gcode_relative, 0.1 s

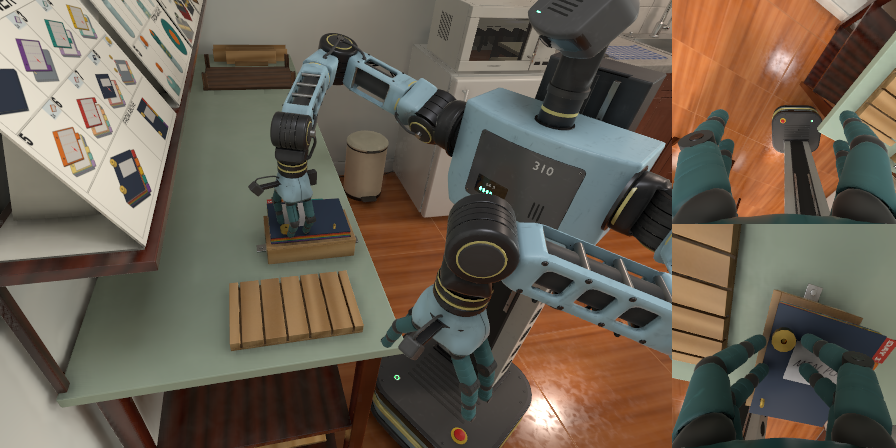R 396 -330 890, 0 0 -100, -22 -98 0, 35, tips 18 -26 131, 19 26 131, -19 25 131, -19 -26 131. L 500 114 982, 0 0 -100, 0 -100 0, 112, tips 19 66 131, 19 -66 131, -19 -66 131, -19 66 131. Base. Camera 816 231 1449, -55 -56 -62, -74 67 6

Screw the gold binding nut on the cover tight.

T1 G91 G1 X1.3 Y-3.4 Z-0.3 A-0.1 B0.0 C12.3 S35.4
